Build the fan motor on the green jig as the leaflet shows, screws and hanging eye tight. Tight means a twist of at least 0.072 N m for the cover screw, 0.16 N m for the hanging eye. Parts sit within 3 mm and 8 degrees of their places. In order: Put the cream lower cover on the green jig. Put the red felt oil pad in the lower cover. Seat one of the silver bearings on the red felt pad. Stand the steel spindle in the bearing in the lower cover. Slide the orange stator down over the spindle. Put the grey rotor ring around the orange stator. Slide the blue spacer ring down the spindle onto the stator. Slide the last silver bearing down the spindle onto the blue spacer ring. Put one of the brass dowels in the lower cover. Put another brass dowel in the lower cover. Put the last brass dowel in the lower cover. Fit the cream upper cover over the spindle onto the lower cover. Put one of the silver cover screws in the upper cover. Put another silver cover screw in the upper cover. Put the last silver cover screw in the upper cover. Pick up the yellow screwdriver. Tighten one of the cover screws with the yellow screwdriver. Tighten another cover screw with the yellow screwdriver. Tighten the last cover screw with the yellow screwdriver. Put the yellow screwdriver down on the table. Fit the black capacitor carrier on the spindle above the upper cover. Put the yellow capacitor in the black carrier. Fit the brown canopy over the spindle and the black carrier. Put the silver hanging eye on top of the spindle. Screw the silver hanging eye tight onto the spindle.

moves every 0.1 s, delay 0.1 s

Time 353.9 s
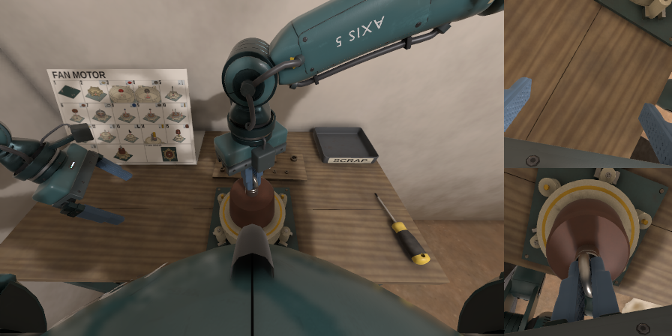C548 R500574305501600500595500532009e567487295 L429586306543589513527501404110e365536235 E500549

R499510501500561500500e483482489
R499514501500562500500
R500517500500561500500
R500517500500562500500
R500517500500562500500
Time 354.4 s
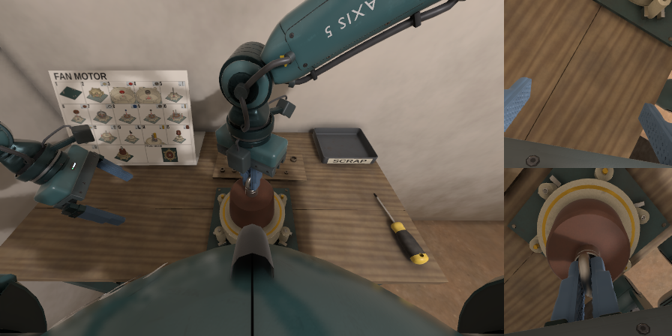C548 R499575305501600500570499429009e558478288 L429586307543589513527501404110e365536236 E500549

R500515500500561500500
R500515500500551500500
R500515500500528500500
hold
hold
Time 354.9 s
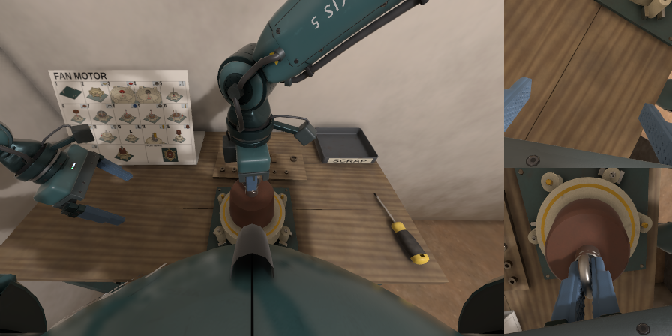C548 R499575306500600500509500400009e551472282 L429586307543589513527501404110e365536236 E500549

hold
R500514500500517500500
R501514500500532500500
R500514500500525500500
R500514499500510500500
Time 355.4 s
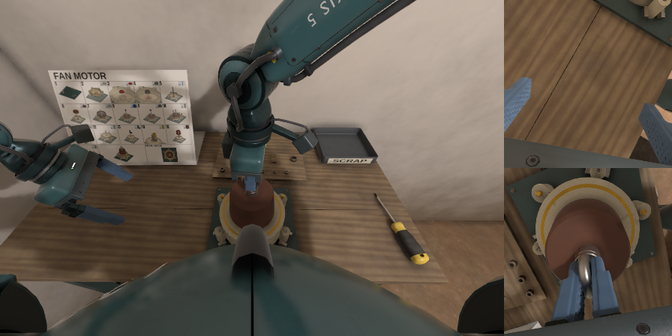C548 R499575306500600500479500402009e548471279 L429586307543589513527501404110e365536236 E500549

hold
hold
R500510500500500500521
R500505500
R500501500
